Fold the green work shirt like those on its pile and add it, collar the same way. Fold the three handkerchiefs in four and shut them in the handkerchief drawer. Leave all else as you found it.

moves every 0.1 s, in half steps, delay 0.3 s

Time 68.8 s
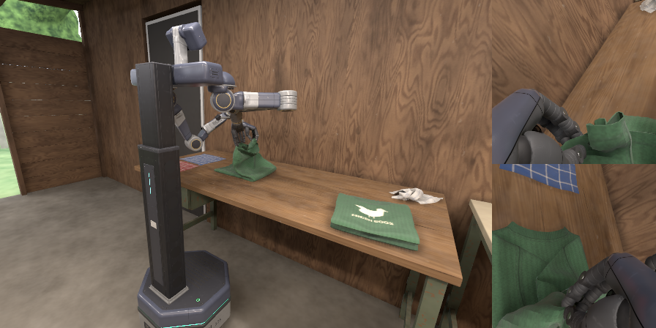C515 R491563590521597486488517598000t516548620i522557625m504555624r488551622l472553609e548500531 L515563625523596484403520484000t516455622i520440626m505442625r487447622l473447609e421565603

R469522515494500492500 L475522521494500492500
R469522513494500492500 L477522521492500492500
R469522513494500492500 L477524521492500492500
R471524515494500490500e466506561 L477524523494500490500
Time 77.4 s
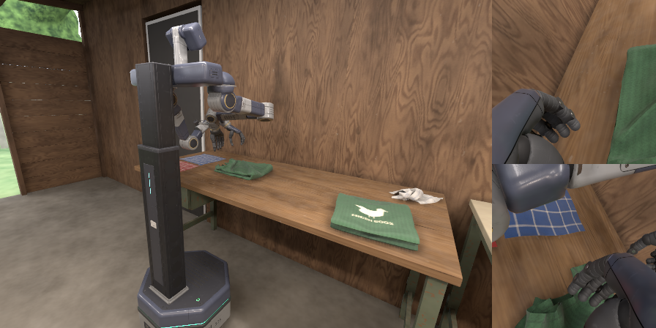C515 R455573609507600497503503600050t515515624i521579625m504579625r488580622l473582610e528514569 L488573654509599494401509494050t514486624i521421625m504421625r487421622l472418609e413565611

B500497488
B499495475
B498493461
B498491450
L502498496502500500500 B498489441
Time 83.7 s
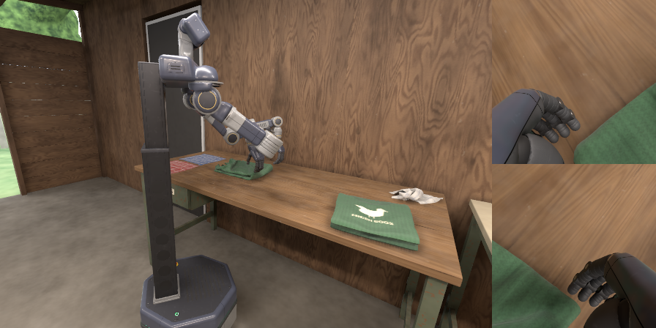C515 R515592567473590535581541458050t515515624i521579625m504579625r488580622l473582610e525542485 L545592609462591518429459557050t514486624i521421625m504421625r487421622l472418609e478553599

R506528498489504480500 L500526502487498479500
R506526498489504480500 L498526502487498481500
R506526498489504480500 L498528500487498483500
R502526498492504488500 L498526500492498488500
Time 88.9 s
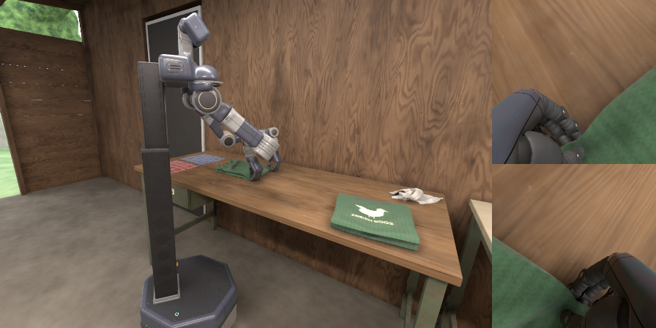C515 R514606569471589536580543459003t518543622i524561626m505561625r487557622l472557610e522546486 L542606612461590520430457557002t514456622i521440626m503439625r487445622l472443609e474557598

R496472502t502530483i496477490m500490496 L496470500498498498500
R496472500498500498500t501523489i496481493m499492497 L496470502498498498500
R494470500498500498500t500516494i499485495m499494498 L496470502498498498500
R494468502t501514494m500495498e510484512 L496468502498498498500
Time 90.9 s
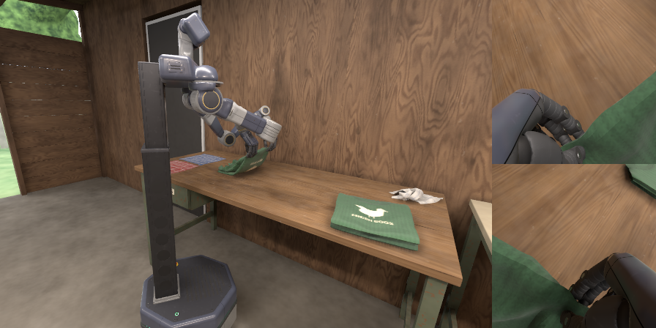C515 R508570573485595527586526457003t517543623i521561626m504561625r487556622l472556610e527526505 L536570616474596507420474555002t515456622i523440626m503439625r487446622l472444609e473555602

Re502488504 L498492498t506464477
hold
hold
hold
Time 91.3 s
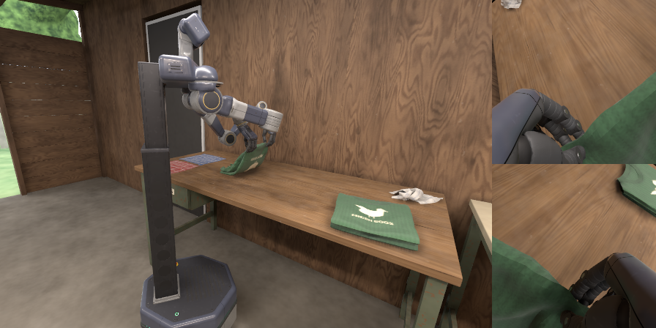C515 R507565573489596525587522457003t517543623i521561626m504561625r487556622l472556610e529519508 L535566617477597505419478555002t515456622i523440626m504439625r487446622l472444609e474555603

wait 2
R498500496
hold
R498498496
hold
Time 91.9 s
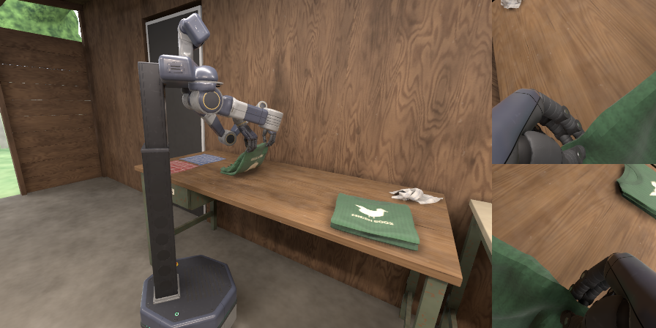C515 R507566573489596526587522457003t517543623i521561626m504561625r487556622l472556610e529519507 L535566617476597506419477555002t515456622i523439626m504439625r487446622l472444609e474555603

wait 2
R498484496498500496500e504478504 L500482498498498496500
R498468492496500494500e506454510 L500468500496496494500
R498462492496500492500e508440510 L498462500494498492500
R500462494496500492500e506442510 L498462498494498492500e505490514
R502462494496498492500e502444508 L498462496496496492500e499488520
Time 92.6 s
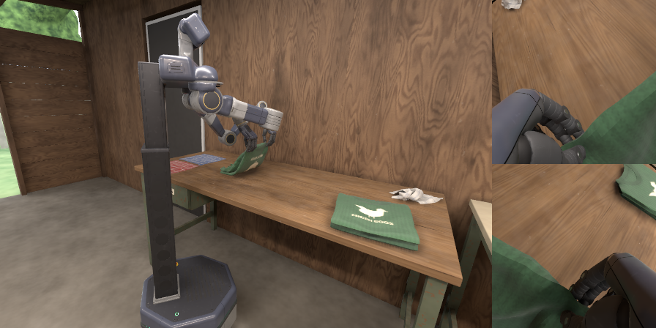C515 R507562572491597524588519456003t517543623i521561626m504561625r487556622l472556610e529515509 L536563617479598504418480554002t515456622i523439626m504439625r487446622l472444609e474554603

R504462492496498492500e502442504 L498462494496496494500e497488522
R506464490496498492500e500440502 L500462494494496492500e499488520
R506464488496498494500e498440498 L500460494494494492500e501490516
R509462486494496492500e498438494 L500460494496494492500r500501500e504490512
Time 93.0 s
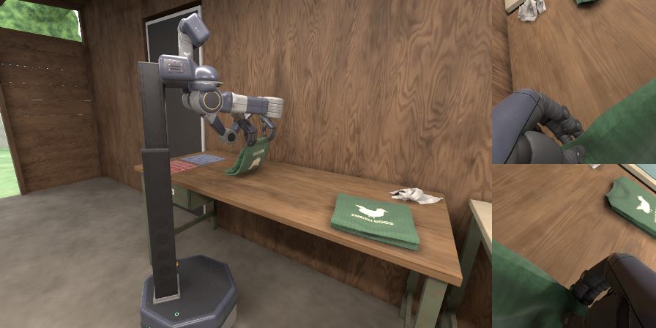C515 R508555572496598522589513457003t517543623i521561626m504561625r487556622l472556610e530502511 L536556617484599500416486553002t515455622i523439626m505439625r487446622l472444609e474552607

R511460486494494492500e496438492 L500460492496494492500e504490510
R515460485496494492500e497438486 L500462490494492492500t506465478i496528487e500490512
R517460481496494490500e495438480 L502462488494490492500e495492516
R519460479496492490500e495440476 L502460488496488490500e495492520
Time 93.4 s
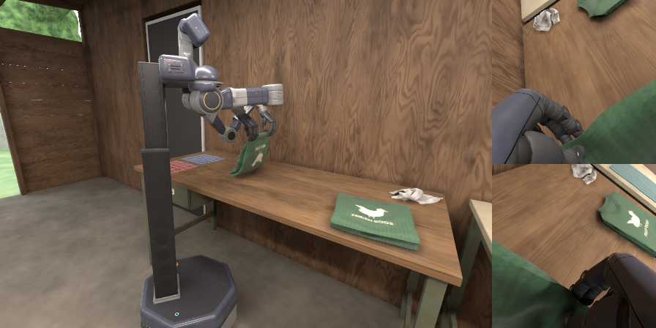C515 R510547569501598518591506458003t517543623i521561626m504561625r487556622l472556610e529488510 L536547616490599496413493550002t515455622i523439626m505439625r487447622l472444609e475550610

R521460477496490490500e497452470 L502460488496488490500m500514494l500501500e493490520
R523462475496490490500e503466466 L503460486496486490500e493490518
R525462475496490490500 L503462484496486490500e493490518
R529464473496488490500e509486460 L505462482496486490500t507465478e493490518
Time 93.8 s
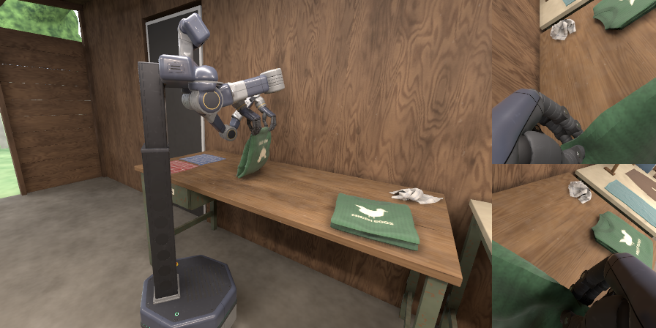C515 R515539566507598516593499464003t517543623i521561626m504561625r487556622l472556610e528475505 L537539614497600492410501543002t515455622i522439626m504439626r487447622l472444609e473548614

R529464473498488492500e514492454 L505462482496484490500e493490518
R531466473498486492500e514500452 L505464480496484492500e493490518
R533466471498486490500e516506451 L505466478496484492500e495490516
R533468471498486490500e514504446 L505468480498484492500e500492508
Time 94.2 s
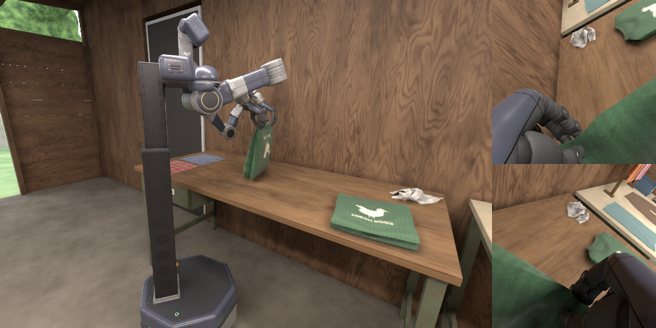C515 R521531560513598514596491472003t517543623i521561626m504561625r487556622l472556610e530471496 L539531610506599489406509533001t514455622i522439626m504438626r487447622l472445609e472546618

R535470471498486492500e512504442 L505470478498484492500
R535472471500486492500e510504438 L507472476498482492500
R537474471500484492500e508510436 L507474478498482492500
R537476473500484492500e506512436 L505476478498482492500
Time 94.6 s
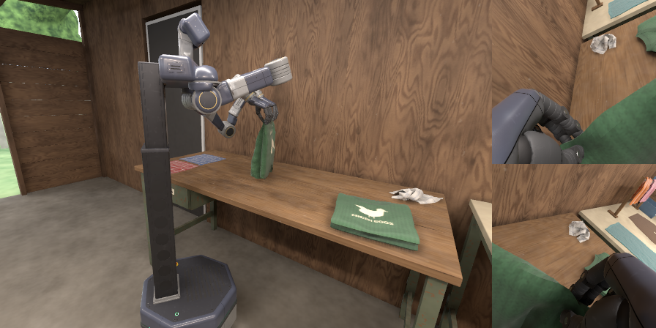C515 R529524555518597514597484483003t518543623i521561626m504561625r487556622l472556610e533472484 L540524606513598488403515520001t514455622i522439626m504438626r487447622l472445609e472544620

R535480473500486494500e506518438 L505478476500484494500
R535480475500486494500 L505480476500484494500
R535482475500484494500 L505482476500482494500
R535484477500484494500e500528440 L505484478500484494500
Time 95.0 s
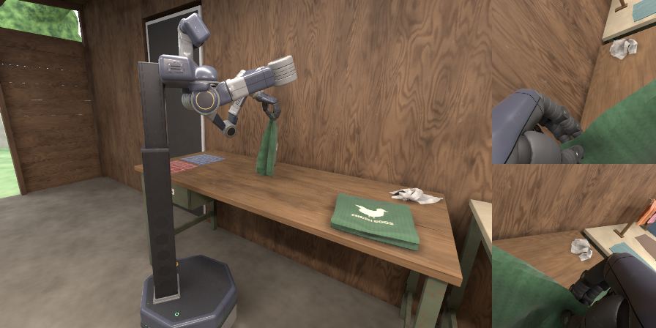C515 R538518549522596516598479494003t518543623i521561626m504560625r487555622l472556610e534474471 L542519602520597489402521507001t514454622i522439626m504438626r487447622l472445609e475543618

R535486477502486494500e502544448 L505486478500484494500
R533488479502486494500e498538450 L505488478500484496500t508465478
R531490481500486494500e494526452 L503490480500484496500
R529492483500486496500e490518454 L501490480502486494500
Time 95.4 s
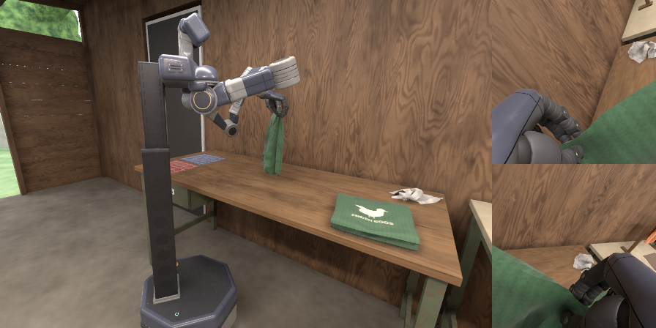C515 R547515544524595520597475507003t518543623i521561626m504560625r487555622l472556610e534480458 L544515596526596493404526493001t513454621i522439626m504437627r487447622l472445609e478542616

R527492485502488496500e488514456 L501492480502486494500
R527494485502488494500t500518492i499484494 L501494480500486496500
R527494485502488494500t499515493i499486495 L501496482500486496500
R525496487502488496500 L503496482500486496500
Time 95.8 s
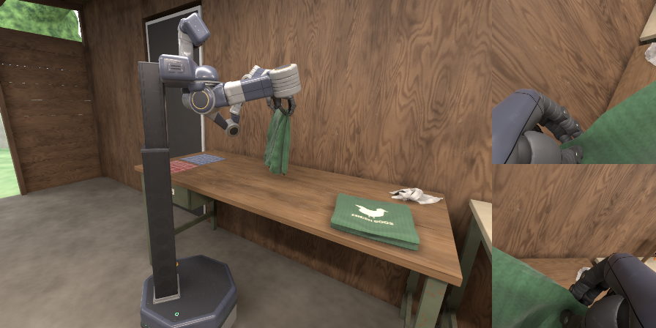C515 R554513540524594523594472517003t518543623i521561626m504560625r487555622l472556610e531484448 L546513592530595497406529483001t513454622i522439626m504437627r487447622l472445609e480541614

R524496489502488496500t499515494 L501496482502486496500
R524496489502488496500 L501496482502486494500m501516492
R520496489502488496500 L501498484500488496500
R510498492 L498498490500492498500
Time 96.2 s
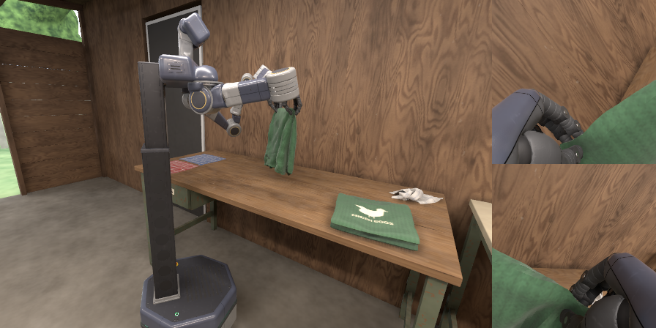C515 R560512538525593526592468524003t518543622i520561626m504560625r487555622l472556610e529489440 L547512589533595500409531474001t512454621i522439626m504437627r487447622l472445609e483540611

R502498498500498498500
Ri500485495
hold
hold
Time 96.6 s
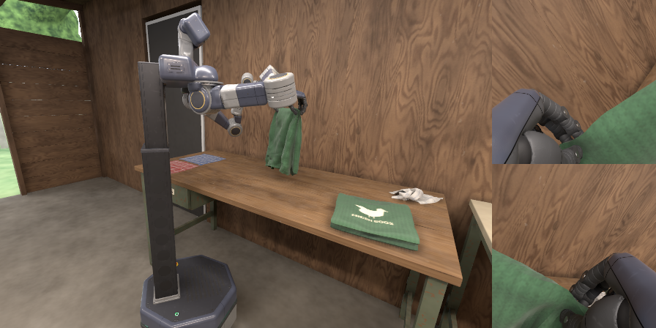C515 R564512536526592528589466530002t518543623i520561626m504560625r487555622l472556610e527492436 L547512586535594503412534468001t512454621i522439626m504437627r487447622l472445609e484539610

hold
R496498500 L496498502
hold
R496498502 L496498502
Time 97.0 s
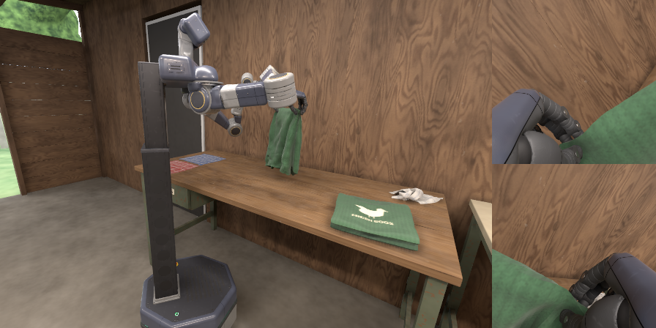C515 R564512536526592528589466530003t518543623i520561626m504560625r487555622l472556610e527492436 L547512586535594503412534468001t512454621i522439626m504437627r487447622l472445609e484539610

hold
hold
hold
hold
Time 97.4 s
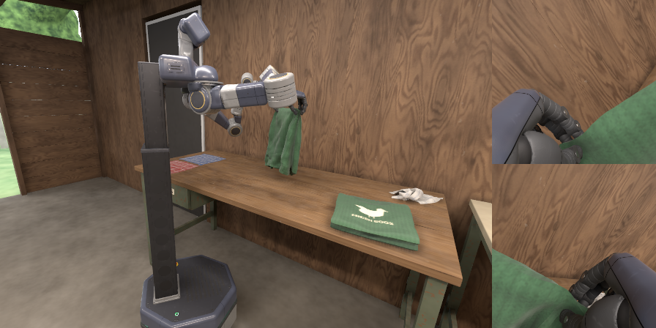C515 R564512536526592528589466530003t518543623i521561626m504560625r487555622l472556610e527492437 L547512586535594503412534468001t512454621i522439626m504437627r487447622l472445609e484539610

hold
hold
hold
hold
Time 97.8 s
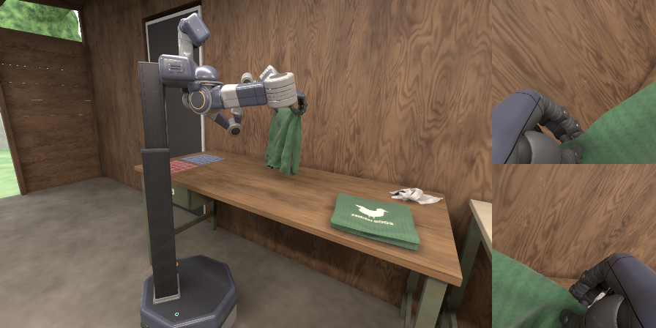C515 R564512536526592528589466530003t518543623i521561626m504560625r487555622l472556610e527491437 L547512586535594503412534468001t512454621i522439626m504437627r487447622l472445609e484539610

hold
hold
hold
hold
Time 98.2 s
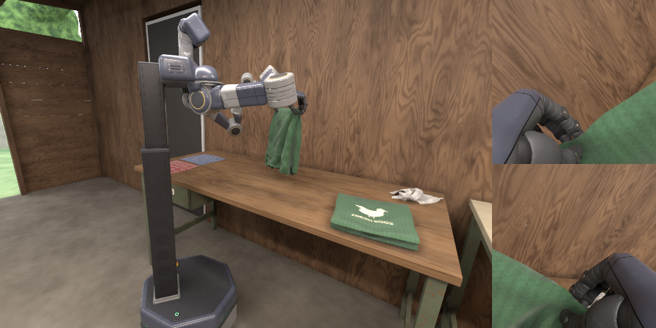C515 R564512536526592528589466530003t518543623i521561626m504560625r487555622l472556610e527491437 L547512586535594503412534468001t512454621i522439626m504437627r487447622l472445609e484539610

hold
hold
hold
hold
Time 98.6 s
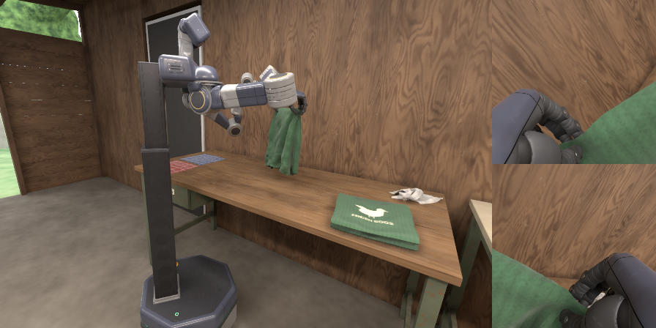C515 R564512536526592528589466530003t518543623i521561626m504560625r487555622l472556610e527491437 L547512586535594503412534468001t512454621i522439626m504437627r487447622l472445609e484539610

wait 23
B500499501
B500495502
B499490504
B499485506
B499481508
B498477510
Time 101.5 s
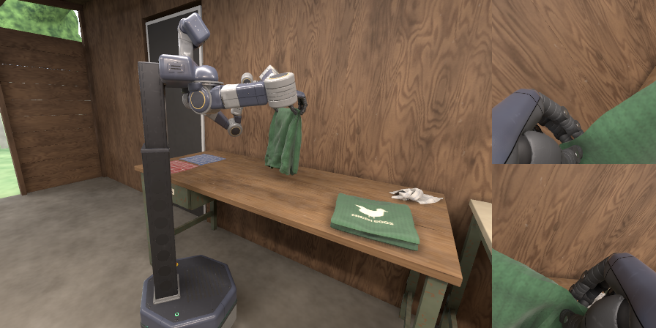C515 R564512536526593528589466531003t518543623i521561626m504560625r487555622l472556610e528491435 L547512586535594503412534467001t512454621i522439626m504437627r487447622l472445609e484539608

R498500496 B498473512
B498469514
B498465516
B497461518
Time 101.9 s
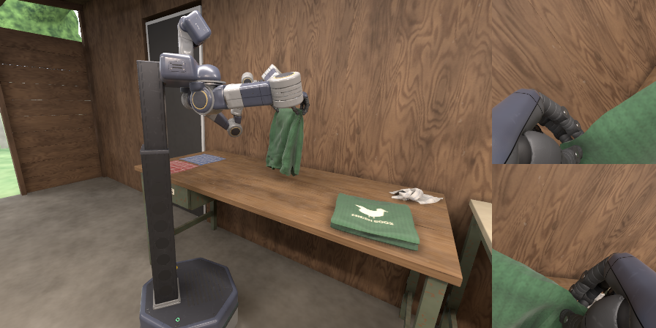C515 R566512531525592529588466533003t518543623i521561626m504560625r487555622l472556610e533492429 L547512580535594504413534465001t512454621i522439626m504437627r487447622l472445609e484539600

B497457519
B497453520
B497450522
B497447524
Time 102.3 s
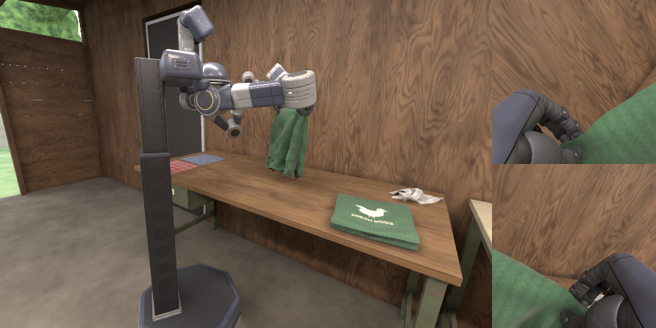C515 R569512522524592530586466537003t518543623i521561626m504560625r487555622l472556610e543492418 L548512571534594506415534460001t512454621i522439626m504436627r487447622l472445609e484539587

B497444525
B497442525
B496439526
B496437528
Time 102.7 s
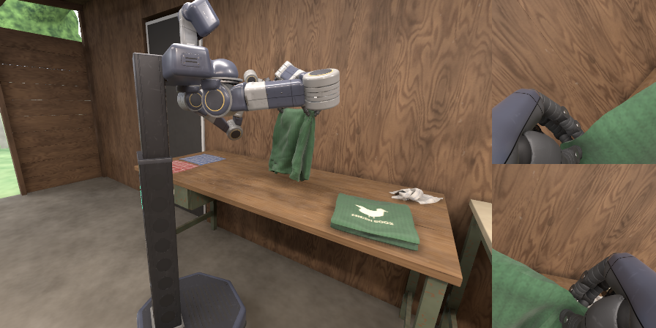C515 R574512510521592531583466543003t518543623i521561626m504560625r487555622l472556610e556492404 L551512557534594508418534455001t512454621i522439626m504436627r487447622l472445609e485539568

B497435529
B497434529
B496433530
B496432531
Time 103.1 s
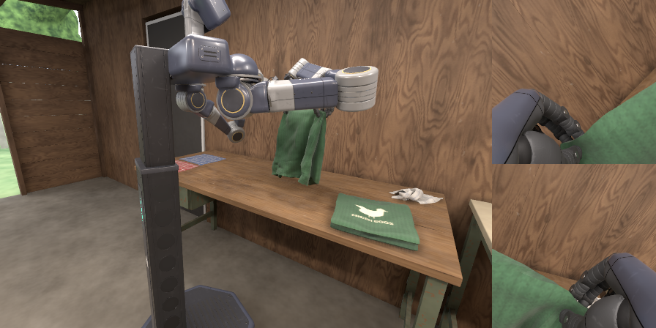C515 R583512494518592533579466551003t519543623i520561626m504560625r487555622l472556610e573492389 L555512539533594512422534447001t511454621i522439626m504436627r487447622l472445609e489539546

B497430531
B497430531
B496430531
B496430530
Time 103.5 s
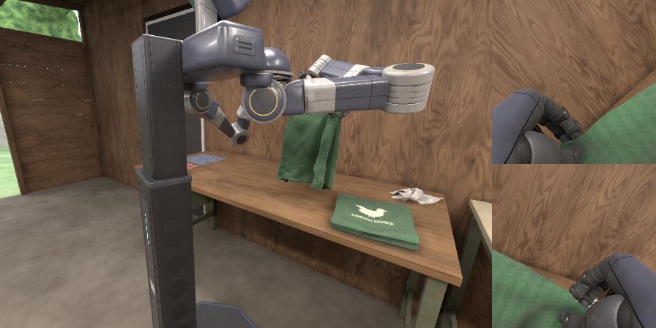C515 R592512482515592535575466557002t519543623i520561626m504560625r487555622l472556610e593492374 L560512524532594514427534441001t511454621i522439626m504436627r487447622l472445609e494539522

B496431530
B497432530
B497433530
B496434529
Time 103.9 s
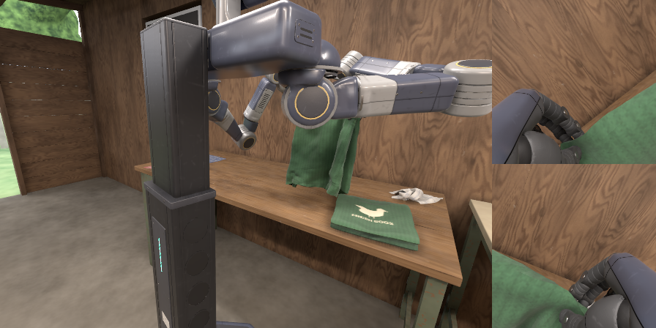C515 R604512467512592536569466564002t519543623i520561626m504560625r487555622l472556610e615492360 L569512506530594517433534434001t511454621i522440626m504436627r487447622l472445609e503539499

B496436529
B497438528
B497440527
B496442525
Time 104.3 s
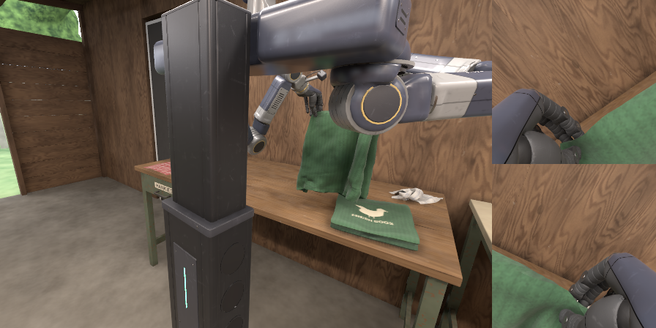C515 R618512454508592537562466571002t519543623i520561626m504560625r487555622l472556610e637492350 L579512489528594520440534428001t510454621i522440626m504436627r487447622l472445609e512539478

B497445524
B497448523
B497451522
B497454520
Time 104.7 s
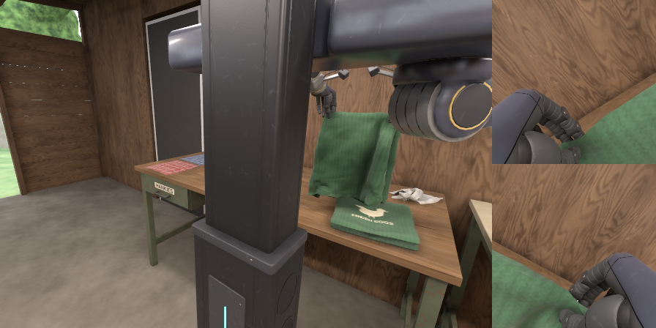C515 R629512446506592538557466575002t519543623i520561626m504560625r487555622l472556610e657492342 L587512478527594522445534424001t510454621i522440626m504436627r487447622l472445609e523539460

B497458518
B498462517
B498466516
Lt511466478 B498470514
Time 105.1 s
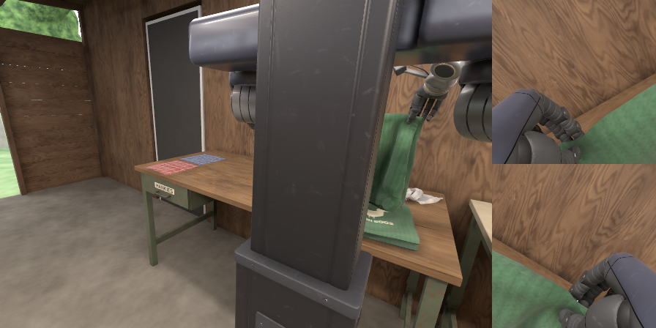C515 R639512438503592538552466579002t519543623i520561626m504560625r487555622l472556610e673492337 L595512468525594524450534420001t510454621i522440626m504436627r487447622l472445609e532539446

B498474511
B498478509
B499482508
B499487506
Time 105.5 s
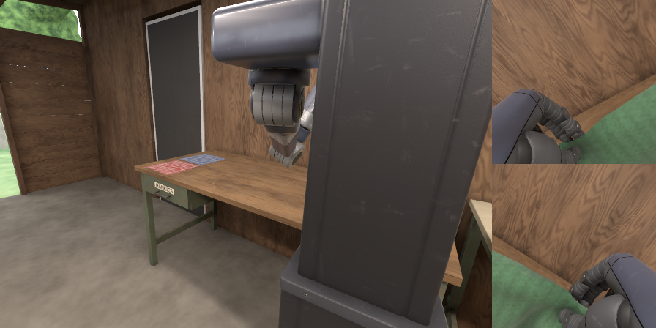C515 R646512434501592538548466581002t519543623i520561626m504560625r487555622l472556610e684492335 L601512461524594525454534418001t510454621i522440626m504436627r487447622l472445609e538539437

B499491504
hold
hold
hold
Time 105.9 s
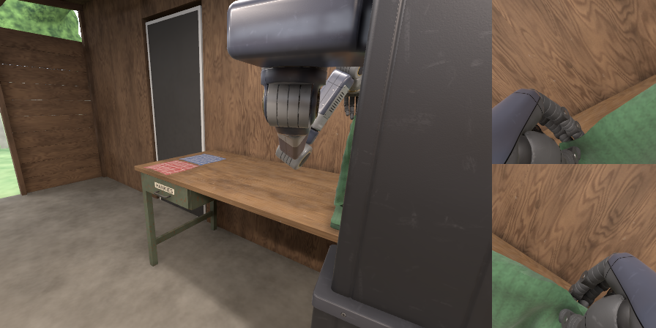C515 R650512432500592538546466582002t519543623i520561626m504560625r487555622l472556610e689492334 L604512458524594526456534417001t510454621i522440626m504435627r487447622l472445609e541539433

hold
hold
hold
hold
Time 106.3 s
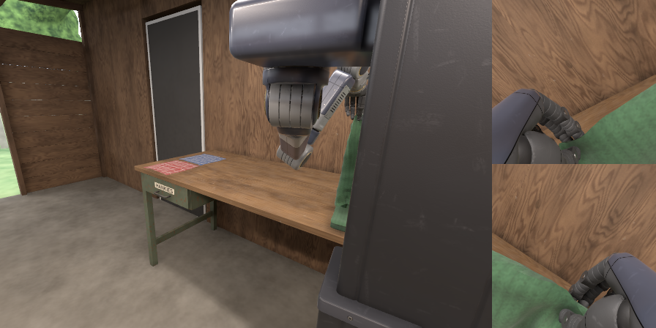C515 R649512432501592538546466582002t519543623i520561626m504560625r487555622l472556610e690492334 L604512458524594526456534417001t510454621i522440626m504435627r487447622l472445609e541539433

hold
hold
hold
hold
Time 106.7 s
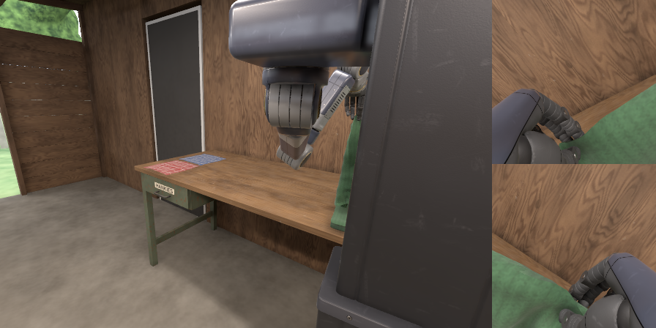C515 R650512432501592538546466582002t519543623i520561626m504560625r487555622l472556610e690492334 L604512458524594526456534417001t510454621i522440626m504435627r487447622l472445609e541539433

hold
hold
hold
hold
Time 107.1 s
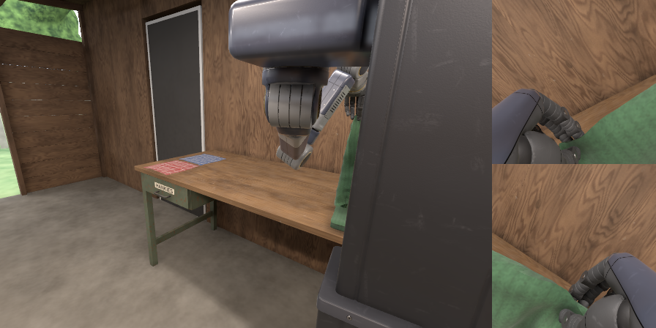C515 R650512432501592538546466582002t519543623i520561626m504560625r487555622l472556610e690492334 L604512458524594526456534417001t510454621i522440626m504435627r487447622l472445609e541539433

hold
R500498502 L498498502
R507496522 L505498520
R514496543502498500500 L512496540502498498500
R516496553 L514496551
R518496553t499520491i500483494m501493497e493498528 L514494553502498498500
R516494551502500498500t500524488i499481493 L514494551
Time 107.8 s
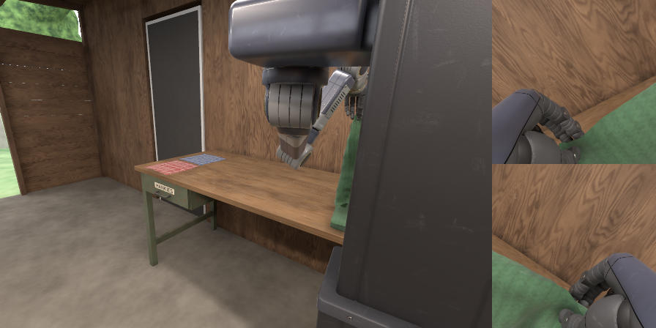C515 R652512437500592538546466582002t519543623i520561626m504560625r487555622l472556610e689492336 L606512463524593526457534417001t510454621i522440626m504435627r487447622l472445609e541539433

R516494549504500498500t500528485i499478491m501491496r500499500 L516494549504498498500
R518496549t501531481i499476489m500490495 L516496547
R518496549504500498500t502535478i499473488m500489494 L516496547
R518496549t502536476i499472487m500488494r501499499e489498528 L516496547504498498500
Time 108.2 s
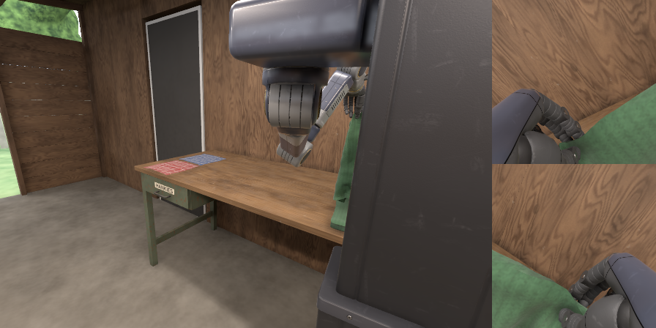C515 R656511449501592539545464582002t519544623i520561626m504560625r487555622l472556610e687492343 L610511475524593528458536417001t510454621i522440626m504435627r487447622l472445609e542537435

R518498547 L516498547
R518496547504500498500r500499500l500499500 L516498545504500496500
R518498545t502536477 L516498545
R520500543504500498500 L518500543502498498500
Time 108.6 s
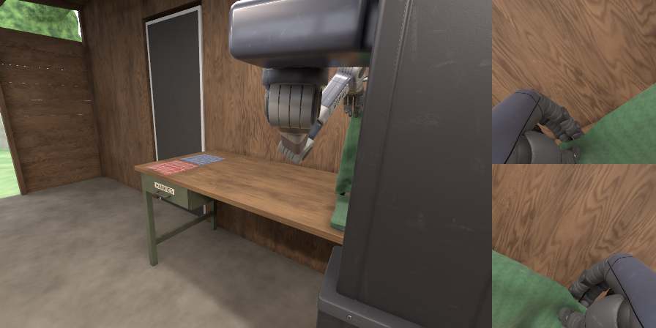C515 R661511462501591541545463581001t519545622i520562626m503559625r488554621l472556610e685493350 L614511487525592530459538417001t510454621i522440626m504435627r487447622l472445609e543534436

R520500543 L520500541504498498500e506482506
R520502541504500500500 L520502541
R519502539e485504525 L516502541504500498500
R519502539504502498500e483500527 L519502539
